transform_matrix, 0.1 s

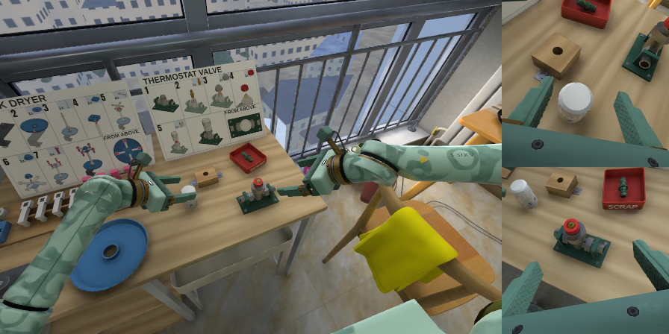R 461 -235 162, 57 46 -68, 63 -78 1, 105. L 562 52 98, 36 -71 -61, -89 -46 0, 70. Camera 149 -23 594, 64 -20 -74, -29 -96 0
right matrix: 0.525 0.629 0.574 0.461 0.434 -0.777 0.456 -0.235 0.733 0.009 -0.681 0.162; gripper: 0.105
left matrix: 0.277 -0.889 0.364 0.562 -0.540 -0.458 -0.706 0.052 0.795 -0.001 -0.607 0.098; gripper: 0.070

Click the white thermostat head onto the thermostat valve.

right matrix: 0.526 0.628 0.573 0.462 0.434 -0.778 0.454 -0.236 0.731 0.010 -0.682 0.161
left matrix: 0.289 -0.878 0.383 0.564 -0.533 -0.480 -0.697 0.061 0.795 -0.002 -0.607 0.088
